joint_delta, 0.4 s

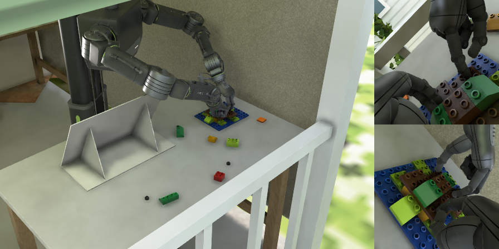R joints 80 26 -112 88 85 -32 -8, 494 -12 43, -3 -9 -100, 32 94 -9, 0, tips 28 65 79, 24 94 101, 5 34 54, -8 32 50, -18 31 46. L joints 62 45 -90 104 41 -44 42, 506 111 48, 0 0 -100, -83 55 0, 45, tips 13 -10 104, 20 -69 105, 5 -68 105, -8 -34 55, -18 -33 50. Torso joints 764. Base. Camera 806 -1604 1077, -22 81 -55, 96 27 0

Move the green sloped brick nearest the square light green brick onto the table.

R499481489479501475503500t500500500i495474505m500500500r500500501l500500500 L501498500497502500498492t500495500i500505500m500505500l500500500 T499 B500500500
